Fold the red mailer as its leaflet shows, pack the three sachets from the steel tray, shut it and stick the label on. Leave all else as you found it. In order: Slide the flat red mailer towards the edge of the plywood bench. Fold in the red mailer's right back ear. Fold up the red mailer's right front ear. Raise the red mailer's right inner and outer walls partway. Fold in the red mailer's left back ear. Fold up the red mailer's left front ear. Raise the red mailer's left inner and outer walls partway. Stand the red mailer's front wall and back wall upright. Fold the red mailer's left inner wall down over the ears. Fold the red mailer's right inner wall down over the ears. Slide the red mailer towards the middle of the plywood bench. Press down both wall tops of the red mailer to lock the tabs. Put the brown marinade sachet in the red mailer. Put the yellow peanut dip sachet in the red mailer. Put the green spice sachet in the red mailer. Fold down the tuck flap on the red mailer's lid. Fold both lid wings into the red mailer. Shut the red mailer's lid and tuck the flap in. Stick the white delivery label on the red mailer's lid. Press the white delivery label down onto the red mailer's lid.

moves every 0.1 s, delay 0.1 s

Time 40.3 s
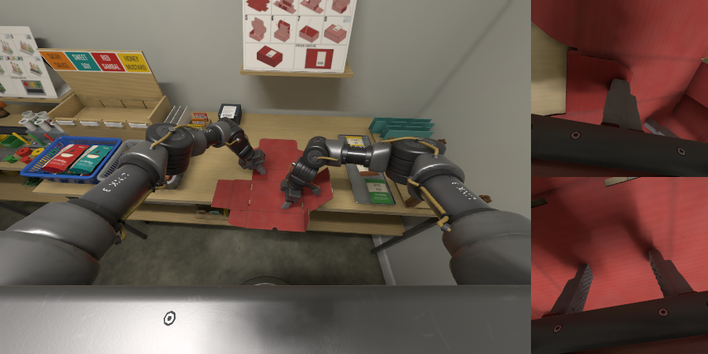C554 R520668344475597502492500400070e591581323 L498666376549587496587450494000e433575329 E500554

L462478453500500495500
L456485446499500493500e408503476
L454493445499500491500
L454500444499500490500
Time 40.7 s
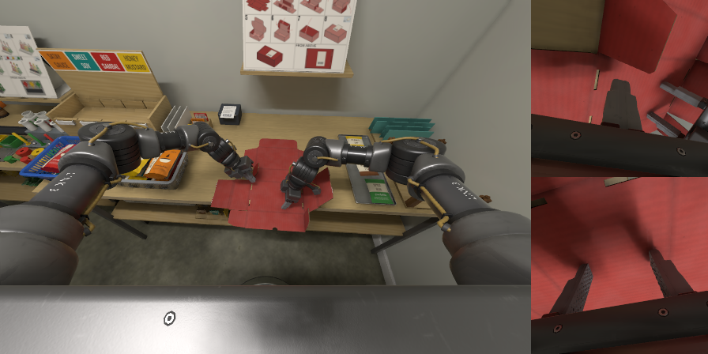C554 R521668344476597502492500400070e592581323 L484659358555584496583445494000e399575322 E500554

L453502444499500490500
L454506444498501490500
L457514447499501491500
L470535459499500493500
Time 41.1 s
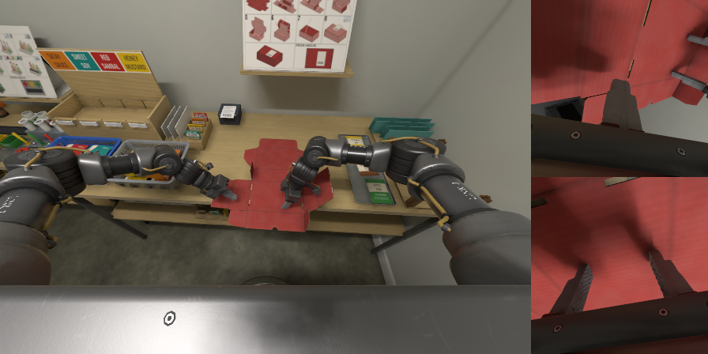C554 R521668344476597502492500400070e592581323 L465660335565576495575435494000e373579303 E500554

L485552473499500496500
L506547485499500498500
L522525494e517518506
L520497498500500503500
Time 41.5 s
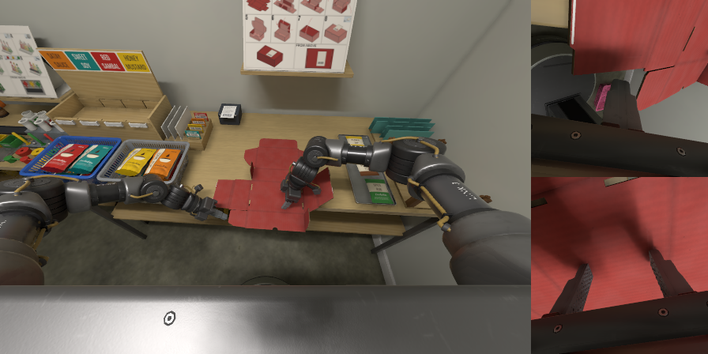C554 R521668344476597502492500400070e592581323 L462676325569572495572430495000e375589299 E500554

L508478500500500506500
L503469501501500508500
L507468500501500509500
L514470500500500510500
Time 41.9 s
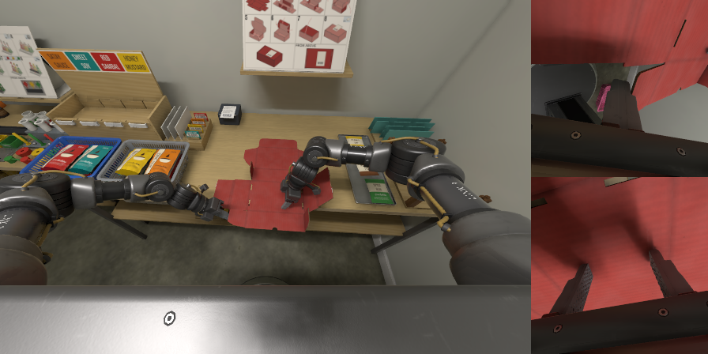C554 R521668344476597502492500400070e592581323 L466669324563577496577436494000e375582303 E500554

L519473499500500510500
L524477499500500509500
L528481499500500508500
L532487499500501505500
